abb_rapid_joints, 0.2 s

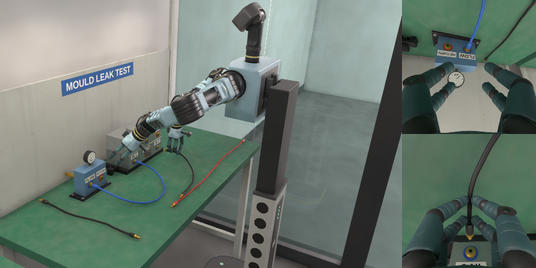R joints 69 18 -108 80 73 -63 -18, 438 -53 61, 0 0 -100, 4 100 0, 3, tips 19 -8 133, 19 11 133, -19 11 132, -19 -10 133. L joints 59 91 -90 124 27 -49 -12, 456 421 207, 60 22 -77, -28 96 5, 45, tips 18 31 131, 19 -31 131, -19 -31 131, -19 30 131. Torso joints 903. Base. Camera -483 1637 948, 39 -84 -38, -90 -44 7
T_ROB_R: MoveAbsJ [68.9,18.0,-108.3,80.0,72.7,-63.3,-18.4], vmax, fine, tool0;
T_ROB_R: g_MoveTo 2.6;
T_ROB_R: Set_thumb [18.7,-7.9,132.8];
T_ROB_R: Set_index [18.6,10.9,132.6];
T_ROB_R: Set_middle [-18.6,10.5,132.4];
T_ROB_R: Set_ring [-18.6,-9.5,132.6];
T_ROB_L: MoveAbsJ [58.6,91.3,-90.1,123.8,26.7,-49.0,-12.0], vmax, fine, tool0;
T_ROB_L: g_MoveTo 44.9;
T_ROB_L: Set_thumb [18.4,30.5,130.9];
T_ROB_L: Set_index [18.6,-30.6,130.6];
T_ROB_L: Set_middle [-18.6,-30.5,130.7];
T_ROB_L: Set_ring [-18.6,30.3,130.8];
Set_torso [903.3];
Set_base [0.0,0.0,0.0];

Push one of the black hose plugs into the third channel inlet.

T_ROB_R: MoveAbsJ [68.5,16.4,-107.7,75.8,73.9,-63.0,-22.9], vmax, fine, tool0;
T_ROB_R: g_MoveTo 0.0;
T_ROB_R: Set_thumb [18.5,28.9,103.9];
T_ROB_R: Set_index [18.6,-38.7,86.8];
T_ROB_R: Set_middle [-18.6,-37.2,87.6];
T_ROB_R: Set_ring [-18.6,38.8,86.9];
T_ROB_L: MoveAbsJ [58.5,91.4,-90.1,123.8,26.6,-49.0,-12.0], vmax, fine, tool0;
T_ROB_L: g_MoveTo 45.3;
T_ROB_L: Set_thumb [18.4,31.2,130.7];
T_ROB_L: Set_index [18.6,-31.1,130.7];
T_ROB_L: Set_middle [-18.6,-30.5,130.8];
T_ROB_L: Set_ring [-18.6,30.2,130.9];
Set_base [-0.1,0.0,0.0];
